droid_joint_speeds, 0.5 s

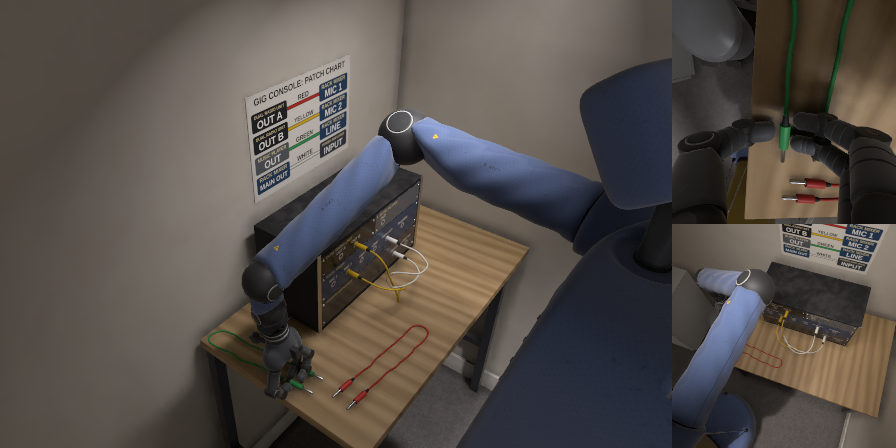R joints 95 -7 -123 90 -64 10 -106, 631 177 766, -8 -14 -99, 39 -91 10, 17, tips 0 -21 159, 15 20 160, -15 19 160. Torso joints 717. Base. Camera -123 597 1861, 66 -48 -58, -59 -81 1

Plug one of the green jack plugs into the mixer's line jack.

[-0.01, -0.01, -0.01, -0.02, 0.00, 0.00, -0.01, 0.95, 0.000, 0.009, -0.002, 0.000, -0.016, -0.001, 0.000, -0.003, 0.000, 0.000, 0.000, 0.000, 0.000]
